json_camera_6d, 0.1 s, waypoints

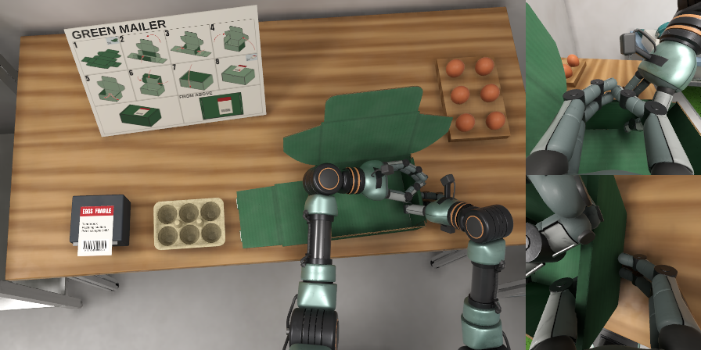R 358 63 1326, -39 -15 91, 91 -16 37, 13, tips 0 -15 144, 12 15 145, -12 15 145. L 352 12 1259, 96 0 28, 8 96 -27, 0, tips 0 6 144, 12 -3 146, -12 -6 147. Base. Camera 1322, 0 -29 -96
{"right": {"position": [0.358, 0.063, 1.326], "rotation": [-0.088, -0.976, -0.197, 0.915, -0.158, 0.371], "gripper": 0.013, "thumb": [0.000, -0.015, 0.144], "index": [0.012, 0.015, 0.145], "middle": [-0.012, 0.015, 0.145]}, "left": {"position": [0.352, 0.012, 1.259], "rotation": [0.270, -0.281, -0.921, 0.079, 0.960, -0.269], "gripper": 0.000, "thumb": [0.000, 0.006, 0.144], "index": [0.012, -0.003, 0.146], "middle": [-0.012, -0.006, 0.147]}, "base": [0.000, 0.000, 0.000]}

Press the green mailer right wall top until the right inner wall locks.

{"right": {"position": [0.358, 0.063, 1.327], "rotation": [-0.089, -0.977, -0.195, 0.913, -0.158, 0.376], "gripper": 0.013, "thumb": [0.000, -0.015, 0.144], "index": [0.012, 0.014, 0.145], "middle": [-0.012, 0.014, 0.145]}, "left": {"position": [0.351, 0.013, 1.256], "rotation": [0.278, -0.294, -0.915, 0.081, 0.956, -0.282], "gripper": 0.000, "thumb": [0.000, 0.004, 0.144], "index": [0.012, -0.001, 0.145], "middle": [-0.012, -0.002, 0.145]}, "base": [0.000, 0.000, -0.001]}
